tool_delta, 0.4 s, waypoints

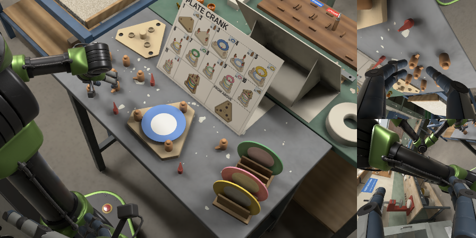R -189 599 203, -76 32 57, 51 83 21, 126, tips 0 -75 146, 12 74 147, -12 74 147. L -252 1084 858, 22 91 35, -98 19 10, 38, tips 0 28 146, 12 -27 147, -12 -27 146. Base. Camera 2019, 0 84 55, 100 0 0

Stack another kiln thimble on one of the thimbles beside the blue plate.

R500500500 L450482526501491539499i500500500m500500500 B500500500
